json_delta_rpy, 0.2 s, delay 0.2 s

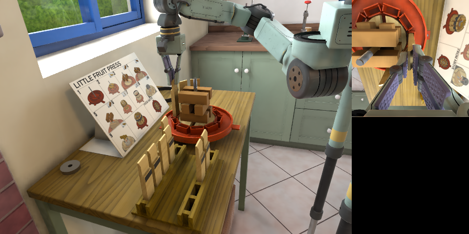R 649 -44 982, 0 0 -100, 100 0 0, 7. Base. Camera 329 721 1259, 35 -82 -46, -93 -36 -7

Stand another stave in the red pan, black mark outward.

{"arm": {"position": {"x": -0.2, "y": 0.3, "z": -8.7}, "grip": 0.00}}
